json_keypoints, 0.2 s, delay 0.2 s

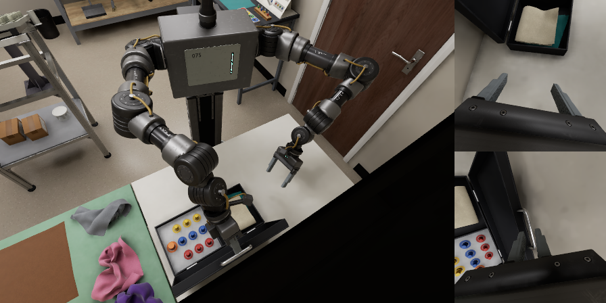R 787 -94 1131, 53 24 -81, 79 21 58, 21. L 539 177 959, 35 -47 -81, -94 -24 -26, 90. Base. Camera 907 -182 1835, -52 18 -84, 26 96 5
{"right": {"points": [723.7, -122.5, 1228.4, 771.4, -98.3, 1119.1, 803.5, -89.9, 1142.5]}, "left": {"points": [497.8, 233.1, 1056.2, 487.8, 163.3, 944.6, 590.9, 189.9, 973.1]}, "base": [0.0, 0.0, 0.000]}

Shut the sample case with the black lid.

{"right": {"points": [745.1, -113.5, 1203.8, 792.2, -92.7, 1093.5, 824.6, -84.2, 1116.5]}, "left": {"points": [497.6, 233.3, 1056.2, 487.7, 163.4, 944.6, 590.7, 190.0, 973.2]}}
